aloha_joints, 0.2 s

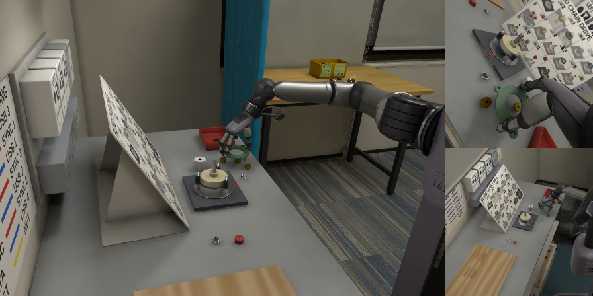R joints 101 130 82 103 -81 -59 -27, 258 -545 49, 0 0 -100, 100 -7 0, 72, tips 13 -3 105, 20 82 106, 5 81 105, -8 34 49. Torso joints 658. Base. Camera 872 263 546, -51 -74 -43, -83 56 4
[1.771, 2.274, 1.440, 1.794, -1.411, -1.035, -0.477, 0.89, 0.013, -0.003, 0.105, 0.020, 0.082, 0.106, 0.005, 0.081, 0.105, -0.008, 0.034, 0.049, 0.658, 0.000, 0.000, 0.000]

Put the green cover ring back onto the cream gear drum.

[1.770, 2.274, 1.442, 1.794, -1.410, -1.038, -0.477, 0.70, 0.013, 0.011, 0.106, 0.020, 0.078, 0.107, 0.005, 0.070, 0.105, -0.008, 0.035, 0.047, 0.658, 0.000, 0.000, 0.000]
